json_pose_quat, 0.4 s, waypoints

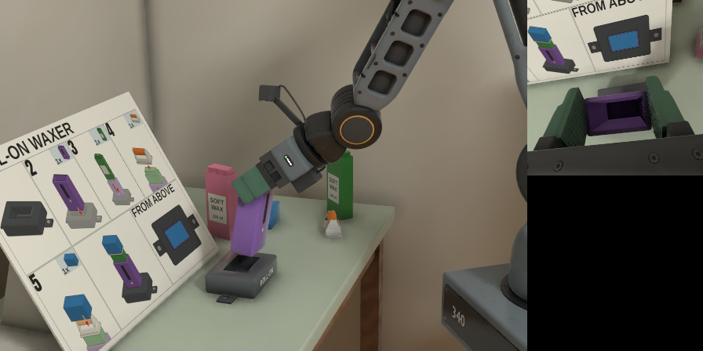R 385 -315 158, 70 -42 -58, -56 -83 -8, 60. Base. Camera 667 886 569, -23 -92 -31, -97 25 -3
{"arm": {"position": [0.385, -0.315, 0.158], "rotation": [0.100, 0.845, -0.276, 0.447], "gripper": 0.060}, "base": [0.000, 0.000, 0.000]}

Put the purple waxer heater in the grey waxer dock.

{"arm": {"position": [0.393, -0.318, 0.140], "rotation": [0.093, 0.825, -0.278, 0.484], "gripper": 0.050}}
